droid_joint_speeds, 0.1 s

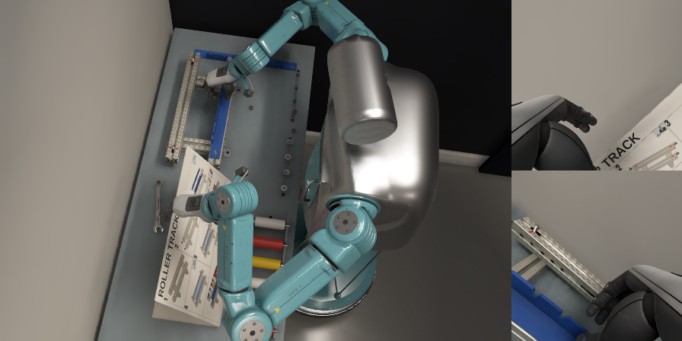R joints 46 60 -57 128 34 -78 65, 439 -248 914, -5 1 -100, 100 -4 -5, 23, tips 16 28 125, 21 66 126, 5 66 126. L joints 71 49 -32 134 64 -115 59, 419 236 1142, 0 0 -100, -100 0 0, 96, tips 15 12 123, 21 -106 124, 4 -106 125. Torso joints 328. Base. Camera 262 657 2365, 2 -42 -91, -99 -14 4

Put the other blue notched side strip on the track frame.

[-0.06, 0.31, 0.02, 0.10, -0.09, -0.25, 0.83, 0.75, 0.000, 0.000, 0.000, 0.000, 0.000, 0.000, 0.000, 0.000, 0.000, -0.03, 0.02, 0.00, -0.01, -0.01, 0.03, -0.02, 0.00, 0.000, 0.000, 0.000, 0.000, 0.000, 0.000, 0.000, 0.000, 0.000, 0.004, 0.000, 0.000, 0.00]
